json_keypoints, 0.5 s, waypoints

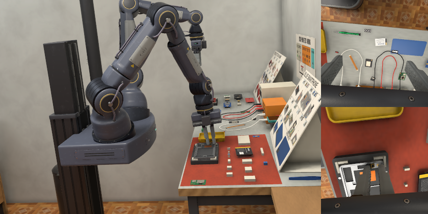R 410 -16 814, 10 0 -99, 99 -1 10, 13. L 357 378 1072, 0 0 -100, 0 100 0, 110. Base. Camera 486 -1441 1286, -18 96 -22, 98 16 -10
{"right": {"points": [398.0, -16.3, 933.8, 394.1, -16.3, 812.7, 426.9, -16.5, 816.1]}, "left": {"points": [357.4, 378.6, 1191.8, 357.2, 443.4, 1071.7, 357.2, 313.4, 1071.9]}, "base": [0.0, 0.0, 0.000]}

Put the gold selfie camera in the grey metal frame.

{"right": {"points": [399.9, -16.0, 933.8, 396.1, -15.9, 812.7, 428.8, -16.2, 816.1]}, "left": {"points": [358.1, 378.8, 1190.9, 358.1, 443.7, 1070.8, 358.0, 313.7, 1070.9]}, "base": [0.0, 0.1, 0.000]}
